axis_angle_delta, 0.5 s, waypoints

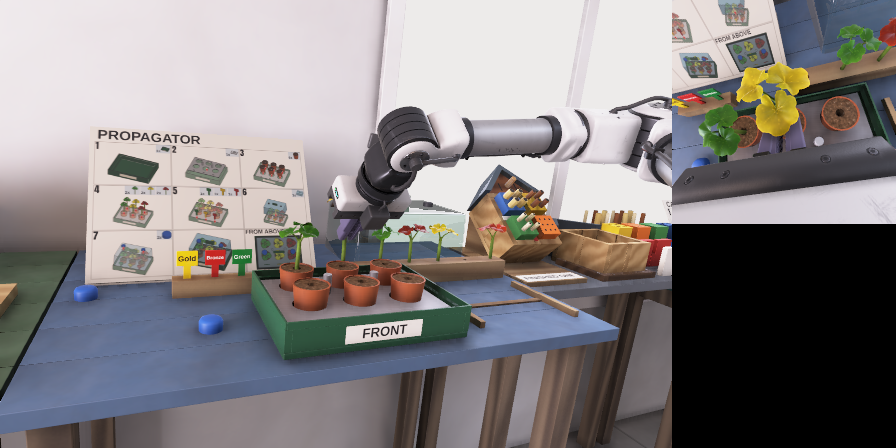R 701 228 133, 69 16 -71, 22 -98 -1, 6. Base. Camera -7 375 301, 96 -17 -21, -16 -98 8

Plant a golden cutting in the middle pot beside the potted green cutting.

position: -0.1 0.1 -3.8; gripper: 2.1
